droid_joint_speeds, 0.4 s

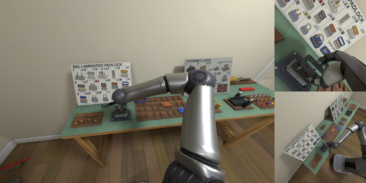R joints 136 46 42 117 -107 -66 96, 507 -174 87, -1 0 -100, 90 -43 0, 34, tips 12 16 104, 20 63 105, 5 64 105, -8 35 48. Torso joints 710. Base. Head -32 40. Camera 123 -46 543, 65 -41 -64, -53 -85 0

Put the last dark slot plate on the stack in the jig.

[0.00, -0.02, 0.00, -0.01, 0.01, 0.00, 0.01, 0.76, 0.000, 0.000, 0.000, 0.000, 0.000, 0.000, 0.000, 0.000, 0.000, 0.000, 0.000, 0.000, 0.000, 0.000, 0.000, 0.000, 0.00, 0.00]
